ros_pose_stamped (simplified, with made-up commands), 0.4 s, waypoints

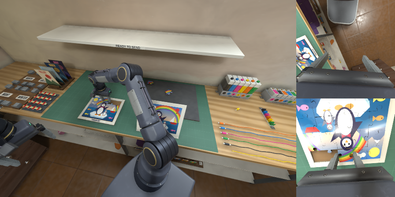R 609 -308 25, 0 0 -100, 90 43 0, 45. L 437 88 240, 0 0 -100, 0 100 0, 110. Base. Head -53 49. Camera 20 -63 675, 39 -53 -75, -80 -60 0
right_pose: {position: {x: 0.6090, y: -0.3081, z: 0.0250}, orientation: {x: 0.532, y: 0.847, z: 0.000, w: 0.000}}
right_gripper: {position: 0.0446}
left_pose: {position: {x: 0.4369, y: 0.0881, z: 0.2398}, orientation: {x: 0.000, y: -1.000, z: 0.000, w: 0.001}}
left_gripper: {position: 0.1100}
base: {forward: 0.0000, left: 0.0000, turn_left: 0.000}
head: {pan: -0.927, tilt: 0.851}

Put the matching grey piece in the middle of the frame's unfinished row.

right_pose: {position: {x: 0.6092, y: -0.3076, z: 0.0249}, orientation: {x: 0.534, y: 0.845, z: 0.002, w: -0.002}}
right_gripper: {position: 0.0556}
left_pose: {position: {x: 0.4363, y: 0.0879, z: 0.2396}, orientation: {x: 0.000, y: -1.000, z: 0.000, w: 0.001}}
base: {forward: 0.0000, left: 0.0001, turn_left: 0.001}
head: {pan: -0.923, tilt: 0.851}
